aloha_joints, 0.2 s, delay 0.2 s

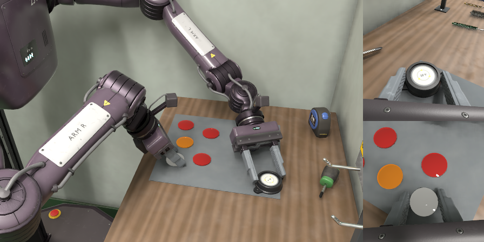R joints 54 42 -70 121 -67 -47 -61, 458 -46 818, 49 26 -83, 47 -88 0, 44. L joints 84 11 -126 56 12 23 -85, 676 -96 824, 30 -84 -45, -94 -34 0, 56. Torso joints 647. Camera 567 -732 1413, -11 81 -58, 99 13 -2
[1.467, 0.199, -2.208, 0.971, 0.213, 0.407, -1.477, 0.51, 0.945, 0.728, -1.215, 2.114, -1.171, -0.817, -1.068, 0.40, 0.647]

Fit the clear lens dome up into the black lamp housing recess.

[1.466, 0.198, -2.208, 0.969, 0.213, 0.408, -1.477, 0.42, 1.004, 0.734, -1.160, 2.094, -1.257, -0.742, -1.020, 0.27, 0.647]
